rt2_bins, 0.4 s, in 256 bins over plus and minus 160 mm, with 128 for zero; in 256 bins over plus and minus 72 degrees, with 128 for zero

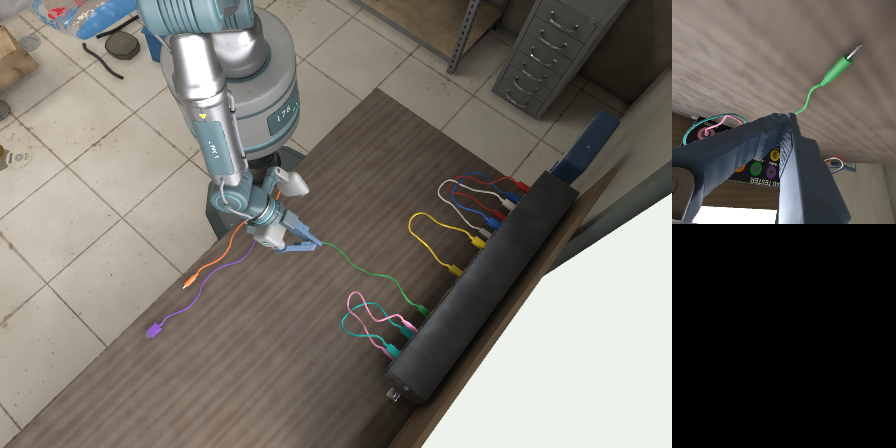R 439 -311 57, 65 14 -75, -22 98 0, 0. Base. Camera 658 -609 1067, -18 34 -92, 87 50 1

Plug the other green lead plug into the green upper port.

0 130 140 101 128 128 120 255 128 128 128
